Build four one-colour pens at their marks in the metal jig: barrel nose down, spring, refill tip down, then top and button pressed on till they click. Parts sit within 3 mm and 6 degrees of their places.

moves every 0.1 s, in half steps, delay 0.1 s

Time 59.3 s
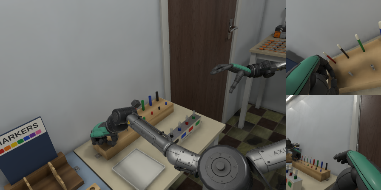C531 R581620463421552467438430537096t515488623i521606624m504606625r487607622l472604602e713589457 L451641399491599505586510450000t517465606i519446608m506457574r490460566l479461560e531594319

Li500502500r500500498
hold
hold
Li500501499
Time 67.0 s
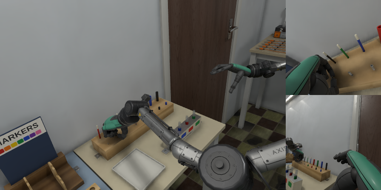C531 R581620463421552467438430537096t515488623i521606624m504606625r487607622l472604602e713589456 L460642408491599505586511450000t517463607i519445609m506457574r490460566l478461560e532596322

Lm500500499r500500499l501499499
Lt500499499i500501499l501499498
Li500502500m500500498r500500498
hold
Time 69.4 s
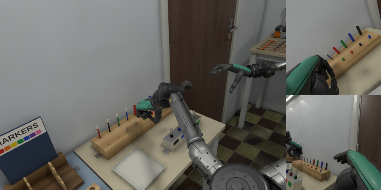C531 R581620463421552467438430537096t515488623i521606624m504606625r487607622l472604602e713589457 L498626410492599508559511420000t518464606i519447608m506457572r490460564l479460558e532591304

L606496506500534500500
L598504505499532497500
L571520504499522497500
L538528501499512497500
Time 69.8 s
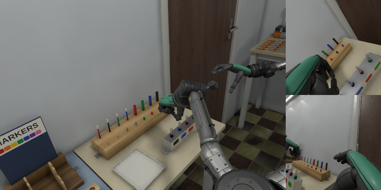C531 R582620463421552467438430537096t515488623i521606624m504606625r487607622l472604602e713589457 L521627411494599509538510408000t518464606i519447608m506457572r490460564l479460558e533591300

L515520501
L504508501500502500500
L500500500
hold
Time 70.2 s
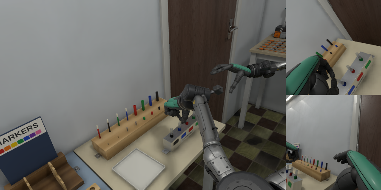C531 R581620463421552467438430537096t515488623i521606624m504606625r487607622l472604602e713589457 L523629412495599509535510407000t518464606i519447608m506457572r490460564l479460558e534592300

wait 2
L500504500
L500510500
L502512501501500498500
L502510501
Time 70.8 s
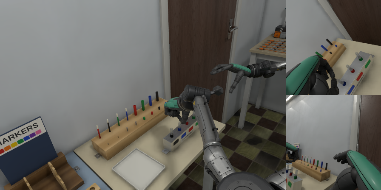C531 R581620463421552467438430537096t515488623i521606624m504606625r487607622l472604602e713589457 L523630412495599509535510407000t518464606i519447608m506457572r490460564l479460558e534592300

L500510500
L500508500
L500504500
hold
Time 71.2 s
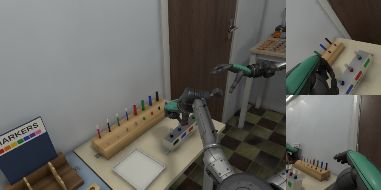C531 R581620463421552467438430537096t515488623i521606624m504606625r487607622l472604602e713589457 L523633412495599509536510407000t518464606i519447608m506457572r490460564l479460558e534593300

hold
L500500500
L500502500t500499500
Lt500501500i500499500
Lt500502500i500498500
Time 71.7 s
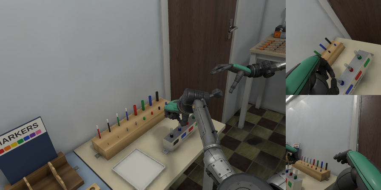C531 R581620463421552467438430537096t515488623i521606624m504606625r487607622l472604602e713589457 L523633412495599509536510407000t517464606i519447608m506457572r490460564l479460558e534593300

L501496498t500503500i500498500
L501494498t500503500i499497500e496492499
L500480500t500504500i499493500m500500501r500500501l500500501e495488502
L493466502500496500500t500502500m500500502r500500502
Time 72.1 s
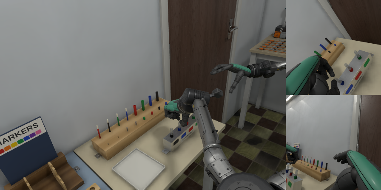C531 R581620463421552467438430537096t515488623i521606624m504606625r487607622l472604602e713589457 L523632412495600509535510407002t517468606i519444608m506457572r490460564l479460558e534592300

L471464505500488500500t500500501
L446478504500480500500t500499500l500501501
L421494506500472500500
L407506510502466501500m500500501
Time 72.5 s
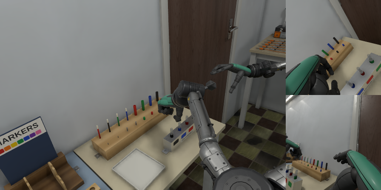C531 R582620463421552467438430537096t515488623i521606624m504606625r487607622l472604602e713589457 L512626412494599508548510413005t517468606i518438608m506457573r490460566l479461559e533591303

L403512510502464501500
L403514510500464500500
L403514510500464500500
L401516510501464503500
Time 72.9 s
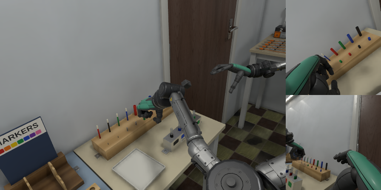C531 R581620463421552467438430537096t515488623i521606624m504606625r487607622l472604602e713589457 L494629414493600507567510426005t517468606i518438608m506457574r490460566l479461559e532594309

L404522509501464503500
L408526508502466501500
L427534508501472503500
L449540505501480503500
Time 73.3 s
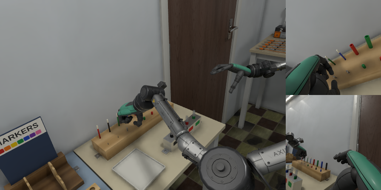C531 R581620463421552467438430537096t515488623i521606624m504606625r487607622l472604602e713589457 L472635416492599506584510447005t517468606i518438608m506457574r490460566l479461559e532596322

L476538502
L492530499e501502504
L501518498499500502500
hold
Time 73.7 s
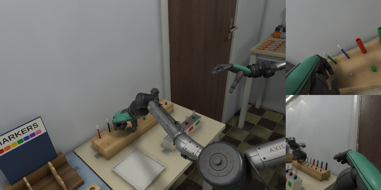C531 R581620463421552467438430537096t515488623i521606624m504606625r487607622l472604602e713589457 L469641416491599506586511451005t517468606i518438608m506457574r490460566l479461559e533597325

hold
hold
Lt500495500i500505500
L500500500
Li501505500
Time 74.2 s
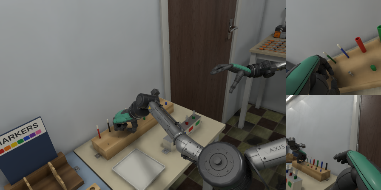C531 R581620463421552467438430537096t515488623i521606624m504606625r487607622l472604602e713589457 L469642416491599506586511451002t517466606i518440608m506457574r490460566l479461559e533597325

Li501505500
Li501505500
Lt500499500i500505499
Lt501502499i500500499m500500499
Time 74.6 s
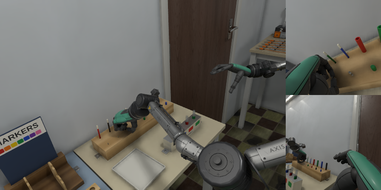C531 R581620463421552467438430537096t515488623i521606624m504606625r487607622l472604602e713589457 L469642416491599506586511450000t517464606i519446608m506457574r490460566l479461559e533597325

Lm500500498r500500499l500499499
Lt500500499i500501499r500500498l500499498
Lm500500498
hold
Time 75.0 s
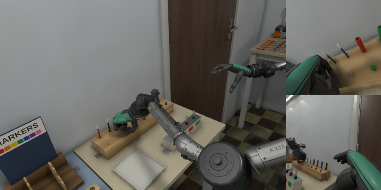C531 R581620463421552467438430537096t515488623i521606624m504606625r487607622l472604602e713589457 L469642416491599506586511450000t518465606i519446607m507457572r490460564l478460558e533597325

Lt500499500
hold
hold
L500494500
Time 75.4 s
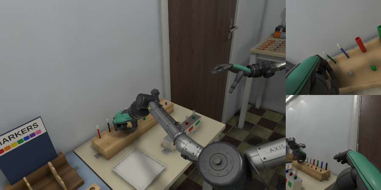C531 R581620463421552467438430537096t515488623i521606624m504606625r487607622l472604602e713589457 L469642416491599506586511450000t518465606i519447607m507457572r490460564l478460558e533597325

L500490500
L500486500
L500482500
L500478500
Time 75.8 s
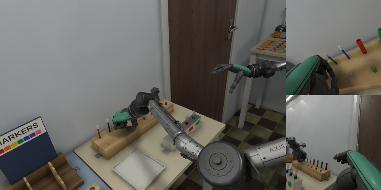C531 R581620463421552467438430537096t515488623i521606624m504606625r487607622l472604602e713589457 L469639416491599506586511450000t518465606i519447607m507457572r490460564l478460557e532596325

L502476501
L513468500500504500500
L527460501500508500500i500501500
L559462502500518500500
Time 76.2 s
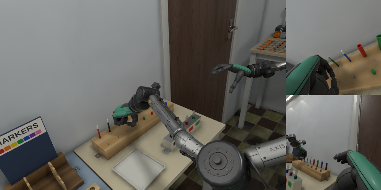C531 R581620463421552467438430537096t515488623i521606624m504606625r487607622l472604602e713589457 L472632417490599506585511448000t518465606i519447608m507457572r490460564l478460557e532595323

L590470504498528499500
L604480505498532499500
L606486506499534497500
L608488506499534497500
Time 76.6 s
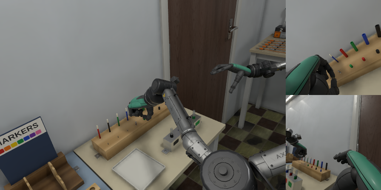C531 R582620463421552467438430537096t515488623i521606624m504606625r487607622l472604602e713589457 L492627418492599507571511431000t518465606i519447608m507457571r490460564l478460557e532595315

L610488507499534497500e500494475
L611490505499536497500
L609490504499536497500
L606496506498534499500
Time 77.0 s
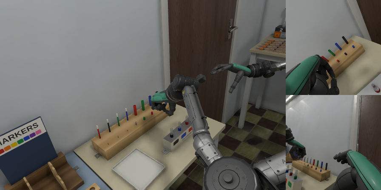C531 R581620463421552467438430537096t515488623i521606624m504606625r487607622l472604602e713589457 L513625419494599508554510416000t518465606i519447608m507457571r490460564l478460557e532594311

L600506505498530499500
L571520504499522497500
L537528503499512497500
L515520501501506498500
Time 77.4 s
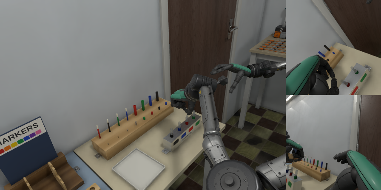C531 R582620463421552467438430537096t515488623i521606624m504606625r487607622l472604602e713589457 L531628420496600508537509408000t518465606i519447608m507457571r490460564l478460557e533596310

hold
hold
hold
L499504502
L499508502
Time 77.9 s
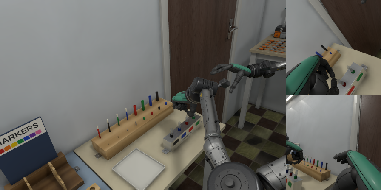C531 R581620463421552467438430537096t515488623i521606624m504606625r487607622l472604602e713589456 L532629420496600508536509407000t518465606i519447608m507457571r490460564l478460557e534597310

L500510500
L501510498
L501510498
L500508500
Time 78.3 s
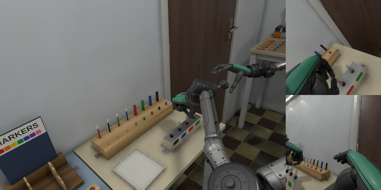C531 R581620463421552467438430537096t515488623i521606624m504606625r487607622l472604602e713589457 L532631421496600508536509407000t518465606i519447608m507457571r490460564l478460557e534597310

hold
L500500500501500503500
hold
L498500499500500500500
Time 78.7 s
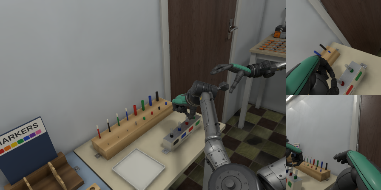C531 R581620463421552467438430537096t515488623i521606624m504606625r487607622l472604602e713589457 L532632421496600509536510407000t518465606i519447608m507457571r490460564l478460557e534598309

hold
hold
L500500500
hold
Lt500501500i500499500
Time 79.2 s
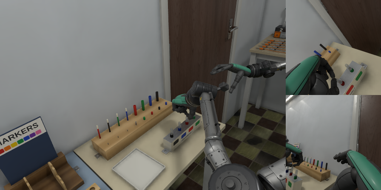C531 R581620463421552467438430537096t515488623i521606624m504606625r487607622l472604602e713589457 L531633421496600509536510407000t518465606i519447608m507457571r490460564l478460557e534598309

Lt500502500i500498500
Lt500503500i500497500
L500494500t500503500
L500480500t500504500i499493500m500500501r500500501l500500501
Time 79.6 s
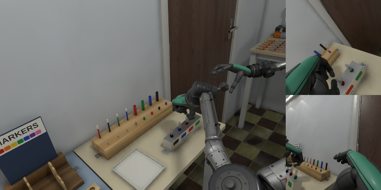C531 R581620463421552467438430537096t515488623i521606624m504606625r487607622l472604602e713589457 L531633421496600509536510407001t517467606i519444608m507457571r490460564l478460557e534598309

L494466500500498500500t500501500m500500502r500500502
L472466501500488500500l500500501
L447476505500480500500m500500502
L423492509500472500500l501500501
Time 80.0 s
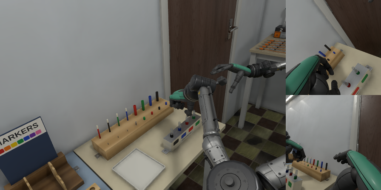C531 R582620463421552467438430537096t515488623i521606624m504606625r487607622l472604602e713589457 L525626421495600509543510410006t517468606i518438608m507457574r490460565l478460559e533596311

L408506508500466500500
L404514509502464501500l500501501
L403516510502464501500e496500528
L403516510501464503500
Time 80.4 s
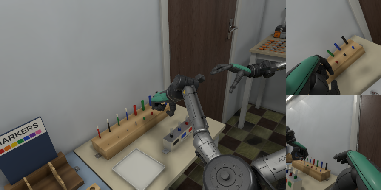C531 R581620463421552467438430537096t515488623i521606624m504606625r487607622l472604602e713589457 L505629423494600507564510424006t517468606i518438608m507457574r490460566l478461560e533597316

L403516510501464503500
L406520509501464503500
L408526508501466503500
L428534506501474503500
